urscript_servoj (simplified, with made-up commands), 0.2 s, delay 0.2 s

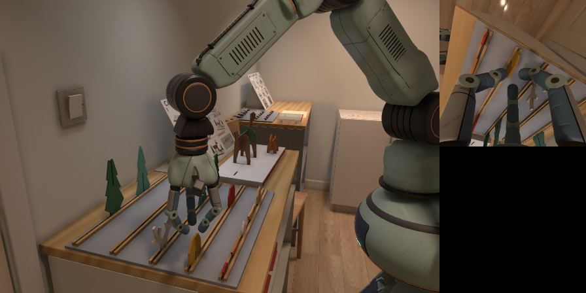R joints -37 32 94 -6 48 41, 417 319 101, 0 0 -100, 100 -2 0, 21, tips 0 -18 147, 16 10 146, -16 9 146. Torso joints 285. Base. Camera 205 824 422, 29 -91 -29, -95 -30 0
servoj([-0.6408, 0.5598, 1.6376, -0.0979, 0.8436, 0.7232])
rq_move(218)
set_thumb([0.000, -0.018, 0.147])
set_index([0.016, 0.010, 0.146])
set_middle([-0.016, 0.009, 0.146])
set_torso([0.285])
set_base([0.000, 0.000, 0.0000])

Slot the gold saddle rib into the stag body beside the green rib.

servoj([-0.6315, 0.5849, 1.6454, -0.0989, 0.8097, 0.7177])
rq_move(221)
set_thumb([0.000, -0.015, 0.146])
set_index([0.014, 0.009, 0.146])
set_middle([-0.014, 0.008, 0.146])
